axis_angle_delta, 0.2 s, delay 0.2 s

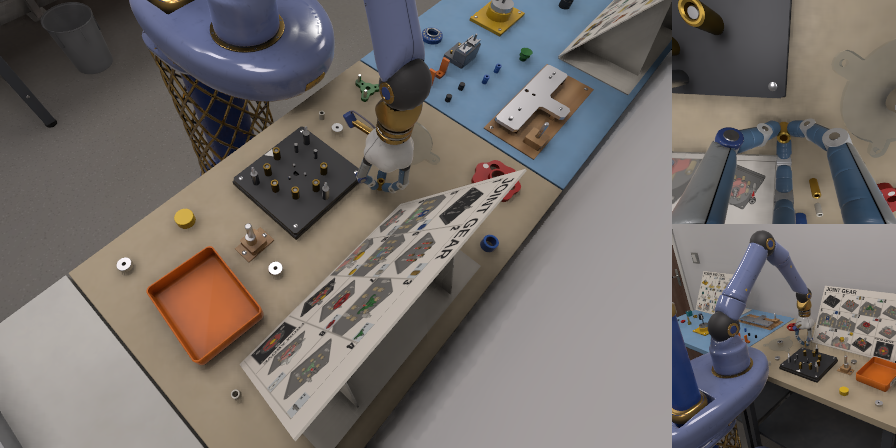R 495 -48 879, -1 0 -100, 45 89 0, 10, tips 0 -13 146, 12 6 146, -11 6 146. Base. Camera 716 -445 1517, -30 36 -88, 73 68 3

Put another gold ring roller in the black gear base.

position: -6.3 -1.8 4.8; rotation: -0.01 -0.07 1.00 2.7; gripper: 0.0; thumb: 0.0 0.7 -0.4; index: -0.8 -0.5 -0.5; middle: 0.8 -0.5 -0.5
base: 0.0 0.0 0.0
